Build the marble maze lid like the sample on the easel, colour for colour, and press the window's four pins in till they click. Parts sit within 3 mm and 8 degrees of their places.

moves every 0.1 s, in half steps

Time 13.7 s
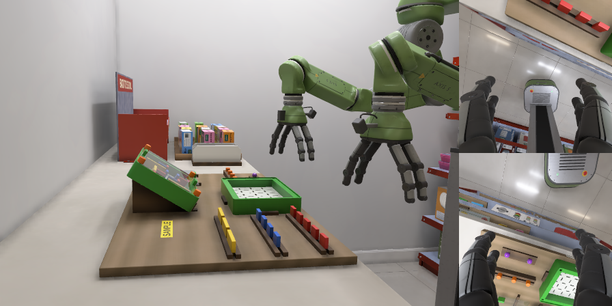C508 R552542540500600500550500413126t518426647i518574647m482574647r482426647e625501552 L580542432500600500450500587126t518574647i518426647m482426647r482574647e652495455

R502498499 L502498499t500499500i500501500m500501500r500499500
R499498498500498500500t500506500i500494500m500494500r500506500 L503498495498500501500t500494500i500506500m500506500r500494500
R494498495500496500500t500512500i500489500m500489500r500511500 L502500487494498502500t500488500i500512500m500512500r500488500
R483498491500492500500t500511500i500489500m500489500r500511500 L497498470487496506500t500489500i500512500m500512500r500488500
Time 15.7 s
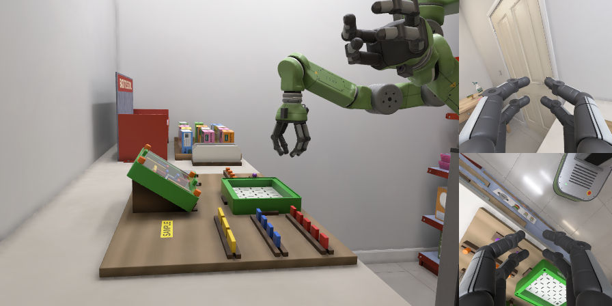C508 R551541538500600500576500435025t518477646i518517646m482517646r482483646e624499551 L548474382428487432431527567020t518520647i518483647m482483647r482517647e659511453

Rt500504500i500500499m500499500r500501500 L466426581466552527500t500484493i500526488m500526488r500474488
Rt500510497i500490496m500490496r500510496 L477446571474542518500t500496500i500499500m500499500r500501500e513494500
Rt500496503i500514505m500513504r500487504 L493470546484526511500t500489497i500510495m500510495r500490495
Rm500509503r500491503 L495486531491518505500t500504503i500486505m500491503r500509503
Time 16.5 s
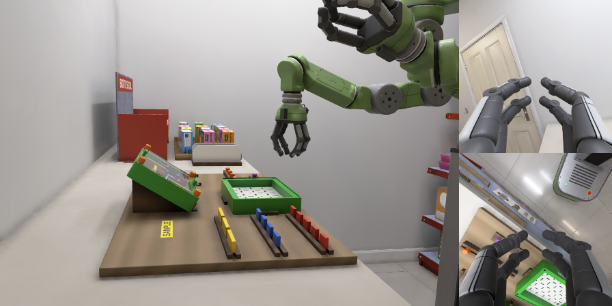C508 R550541538500600500576500435023t518480647i518519646m482519647r482481647e624499551 L542462401413466465454534582015t518516646i518485646m482485647r482515647e666495455

L500492529494514502500m500499500r500501500e507458502
L498492528494514502500e499490498
L496498543491522498500e504500499
L496504564488532495500e506502500
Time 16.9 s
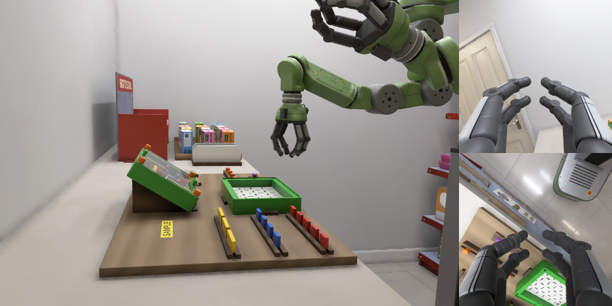C508 R550541538500600500576500435023t518480647i518519646m482519647r482481647e624499551 L541461410409465480466539585015t518516646i518485646m482485647r482515647e668490455

L499508580488540493500e506502498
L505520594486548487500e508504500
L514542602484552480500e510512497
L522564604483554472500
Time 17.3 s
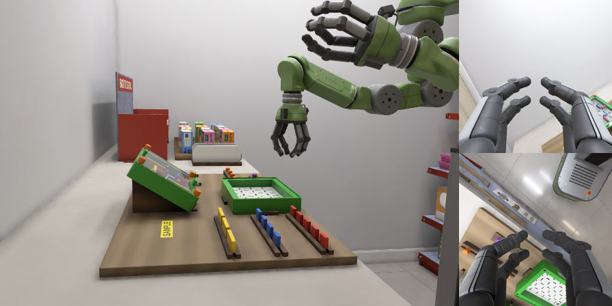C508 R550541538500600500576500435023t518480647i518519646m482519647r482481647e624499551 L542469432404476516502550586015t518516646i518485646m482485647r482515647e670491456

L531578597485552463500
L544592585485548456500
L555604571483544451500
L566612555482538445500
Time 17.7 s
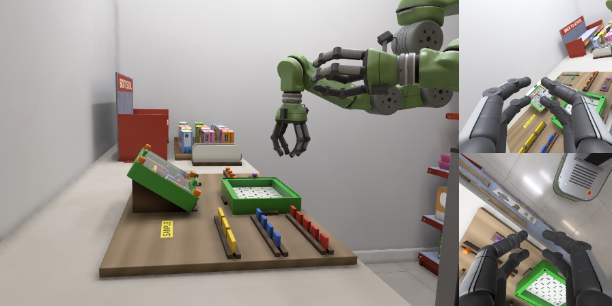C508 R550541538500600500576500435023t518480647i518519646m482519647r482481647e624499551 L551491450413511548547551572015t518516646i518485646m482485647r482516647e673493456

L576618538480532441500
L589622519479528437500
L599620502478522433500
L604610484474514435500
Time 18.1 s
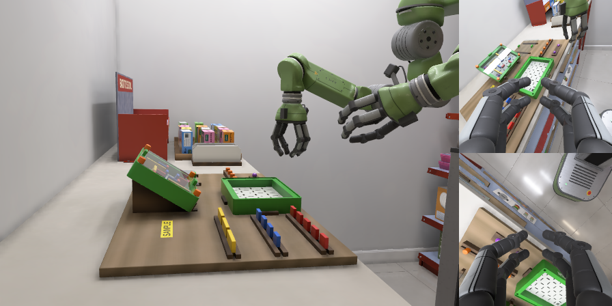C508 R550541538500600500576500435023t518480647i518519646m482519647r482481647e624499551 L569516454435550557575533557015t518516646i518485646m482485647r482516647e676495457

L604598471473508437500
L596578463475504445500
L584560460476502453500
L570544463478502463500
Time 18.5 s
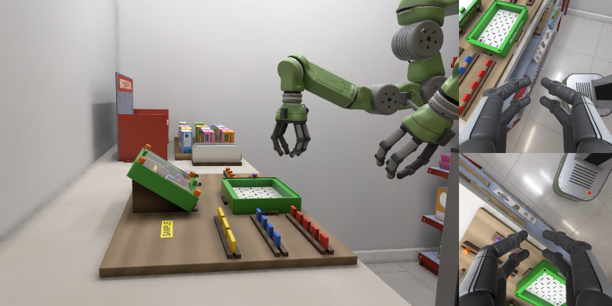C508 R550541538500600500576500435023t518480647i518519646m482519647r482481647e624499551 L592536445466583544586508551015t518516646i518485646m482485647r482516647e678496457

L557532468483500472500
L541520475487500479500
L525510484492500486500
L511502495
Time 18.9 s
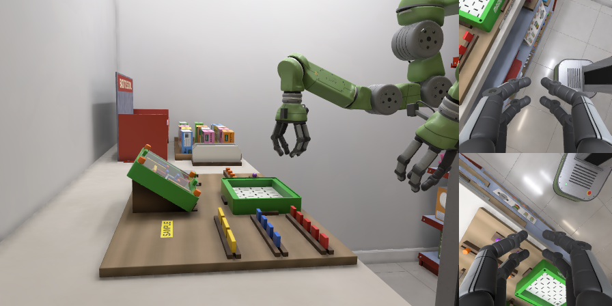C508 R550541538500600500576500435023t518480647i518519646m482519647r482481647e624499551 L600541440478590537586500551015t518516646i518485646m482485647r482516647e678497457

L506500500498500499500
hold
hold
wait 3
R504496501 L502498501
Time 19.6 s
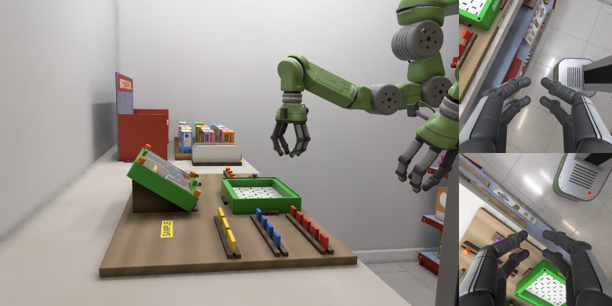C508 R550541538500600500576500435023t518480647i518519646m482519647r482481647e624499551 L600541440478591536586500551015t518516646i518485646m482485647r482516647e679497457

hold
hold
hold
B502501498
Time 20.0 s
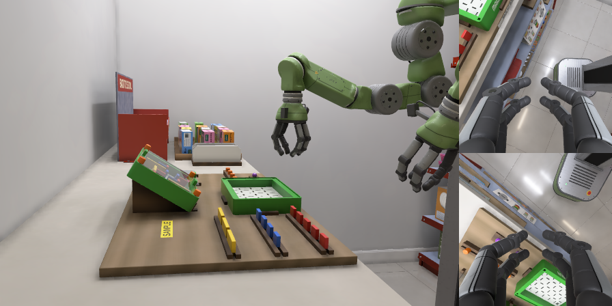C508 R551540538500600500576500435023t518480647i518519646m482519647r482481647e624499551 L600540440478591536586500551015t518516646i518485646m482485647r482516647e679497457

B508503491
B519507479
B530511467
B539514457
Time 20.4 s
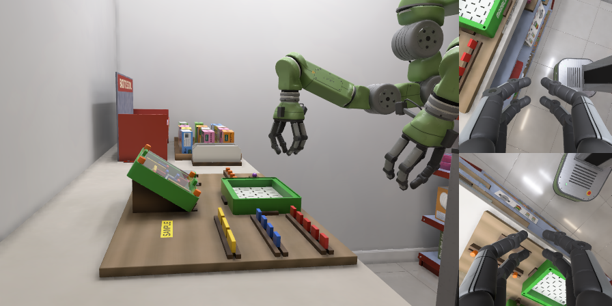C508 R549540541499600500573500432023t518480647i518519646m482519647r482481647e620499549 L594540441479591537588501547015t518516646i518485646m482485647r482516647e670497452

R493504492 B546515450
B550516445
B551517444
B548516446
